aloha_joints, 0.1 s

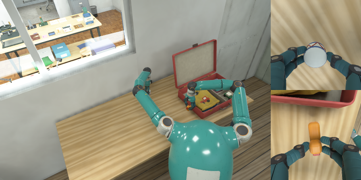R joints 134 35 -87 99 -71 80 43, 419 60 143, 2 1 -100, -69 -73 -2, 21, tips 0 -20 145, 12 17 146, -12 19 146. L joints 123 75 -107 63 -67 82 10, 605 433 122, 0 1 -100, 100 1 0, 40, tips 0 29 145, 12 -27 146, -12 -29 147. Torso joints 396. Base. Camera -691 199 1334, 72 20 -67, 19 -98 -9
[2.153, 1.310, -1.866, 1.099, -1.163, 1.425, 0.175, 0.31, 0.000, 0.029, 0.145, 0.012, -0.027, 0.146, -0.012, -0.029, 0.147, 2.333, 0.614, -1.521, 1.727, -1.237, 1.391, 0.755, 0.17, 0.000, -0.020, 0.145, 0.012, 0.017, 0.146, -0.012, 0.019, 0.146, 0.396, 0.000, 0.000, 0.000]

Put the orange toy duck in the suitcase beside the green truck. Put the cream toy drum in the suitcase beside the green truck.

[2.177, 1.342, -1.866, 1.165, -1.173, 1.432, 0.212, 0.20, 0.000, 0.015, 0.142, 0.012, -0.016, 0.144, -0.012, -0.018, 0.144, 2.324, 0.631, -1.492, 1.743, -1.239, 1.414, 0.596, 0.05, 0.000, -0.008, 0.141, 0.012, 0.007, 0.143, -0.012, 0.010, 0.143, 0.396, 0.000, 0.000, 0.000]
